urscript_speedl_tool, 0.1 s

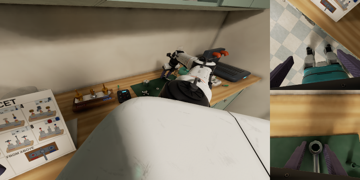R 288 459 766, -11 92 37, 97 1 25, 50. L -231 170 -38, 0 100 0, 32 0 95, 128. Base. Head -71 39. Camera 494, 0 63 77, 100 0 0

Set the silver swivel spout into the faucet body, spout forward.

speedl(in_tool([0.001, 0.004, 0.000, 0.00, 0.00, 0.00]), a=5) # right
rq_move(255) # right
speedl(in_tool([0.000, 0.000, 0.000, 0.00, 0.00, 0.00]), a=5) # left
rq_move(0) # left
set_base([0.000, 0.000, 0.00])
set_head([0.00, 0.00])
